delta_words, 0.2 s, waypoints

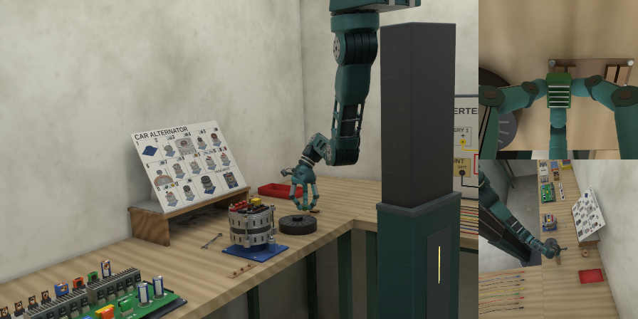R 219 503 1728, 0 100 0, 94 -1 33, 24, tips 0 -20 152, 19 11 151, -16 9 151. Base. Camera 552, -1 18 98, 100 6 0

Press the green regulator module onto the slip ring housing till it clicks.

R left 25 up 27 near 35 tipaway 0 close 15t500521489i476486485m524486484
